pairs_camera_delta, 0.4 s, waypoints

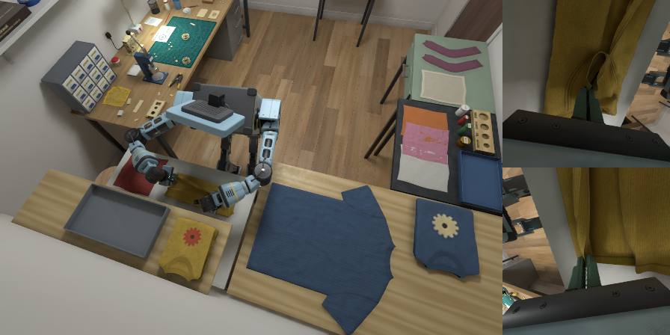R -458 52 1518, 25 5 97, -22 98 0, 4. L -183 194 1416, 13 9 99, 27 -96 5, 2. Base. Camera 1382, -7 -45 -89

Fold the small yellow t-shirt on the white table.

R: position x=+0 y=+1 z=+3 rotation rx=-0.7 ry=-0.3 rz=+0.4 grip=+2 | L: position x=+2 y=+6 z=-2 rotation rx=-0.6 ry=-0.4 rz=+0.3 grip=-2
